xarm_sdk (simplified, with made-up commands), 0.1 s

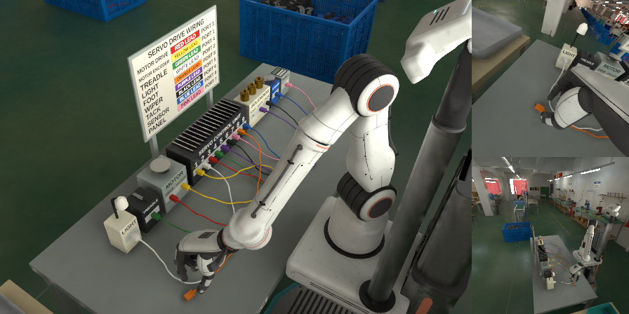R 384 348 54, 1 26 -97, 100 -9 -1, 21, tips 21 36 177, 22 95 178, 9 62 105, -14 57 94, -31 55 85. Base. Camera -65 811 1095, 40 -62 -67, -84 -54 -1
arm.set_servo_cartesian([384.5, 347.8, 53.5, -179.3, -15.2, 84.8])
arm.set_gripper_position(130)
arm.move_thumb(21.4, 36.5, 177.1)
arm.move_index(21.6, 95.4, 178.4)
arm.move_middle(9.2, 61.8, 105.4)
arm.move_ring(-13.8, 56.8, 93.9)
arm.move_little(-30.5, 55.2, 84.6)
base.move(0.0, 0.0, 0.0)

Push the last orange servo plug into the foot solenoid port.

arm.set_servo_cartesian([381.9, 357.5, 39.7, -179.3, -15.1, 81.8])
arm.set_gripper_position(89)
arm.move_thumb(21.4, 42.5, 177.1)
arm.move_index(21.6, 89.4, 178.4)
arm.move_middle(9.1, 62.0, 105.7)
arm.move_ring(-13.9, 56.7, 93.8)
arm.move_little(-30.3, 55.2, 84.7)
base.move(-0.1, 0.0, 0.0)
